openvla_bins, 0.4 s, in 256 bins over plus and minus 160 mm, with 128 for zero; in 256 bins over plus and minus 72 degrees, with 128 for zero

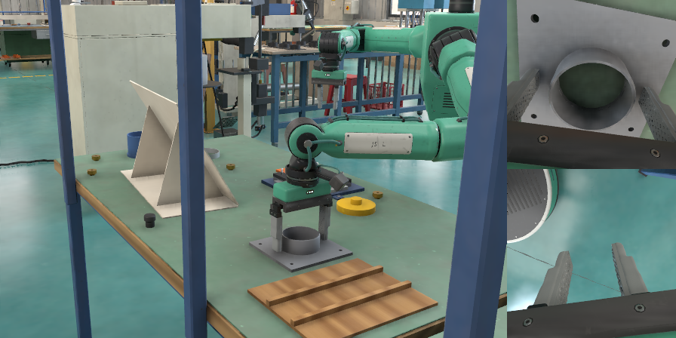R 254 -218 1977, -1 96 28, -93 -12 34, 42. L 95 141 1161, -1 96 28, -85 14 -51, 104. Base. Camera 1262, 1 -96 -28

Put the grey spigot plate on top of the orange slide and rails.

128 128 128 128 128 128 97 128 128 128 128 128 128 149 128 128 128
